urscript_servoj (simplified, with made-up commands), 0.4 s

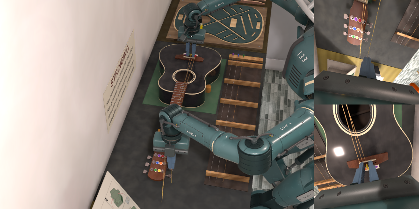R joints 92 48 -108 78 -85 74 120, 537 -323 811, 1 1 -100, 100 -2 1, 13. L joints 97 56 -106 92 90 -83 -51, 488 339 854, -1 8 -100, -100 -6 1, 0. Torso joints 322. Base. Camera 284 1338 2086, 17 -71 -69, -98 -22 -2
right: servoj([1.6054, 0.8381, -1.8829, 1.3600, -1.4869, 1.2833, 2.0978])
right: rq_move(224)
left: servoj([1.6868, 0.9800, -1.8450, 1.6109, 1.5666, -1.4506, -0.8884])
left: rq_move(255)
set_torso([0.322])
set_base([0.000, 0.000, 0.0000])

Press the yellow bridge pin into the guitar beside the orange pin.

right: servoj([1.6279, 0.8342, -1.8696, 1.3482, -1.4757, 1.3148, 2.0881])
set_base([0.000, 0.000, -0.0004])
